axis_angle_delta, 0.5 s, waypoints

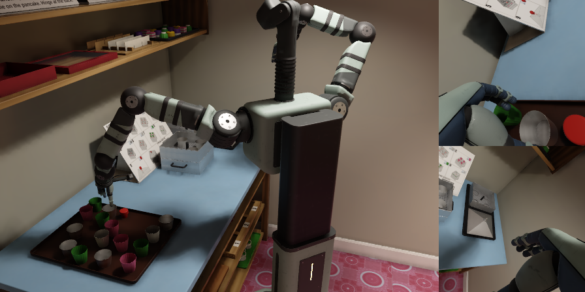R 401 -202 518, -1 0 -100, 100 0 -1, 81, tips 13 -10 103, 18 89 104, 3 90 105, -11 90 102. L 361 578 80, 0 1 -100, -100 -8 0, 62, tips 13 -2 105, 20 -77 106, 5 -77 106, -9 -34 55. Base. Camera -957 675 863, 84 -36 -42, -41 -91 -3

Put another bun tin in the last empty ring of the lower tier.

right position: 0.0 0.0 0.0
left position: 0.2 -0.2 0.0; gripper: 6.2; thumb: 0.0 0.0 0.0; index: 0.0 0.0 0.0; middle: 0.0 0.0 0.0; ring: 0.0 0.0 0.0
base: 0.0 0.0 0.0
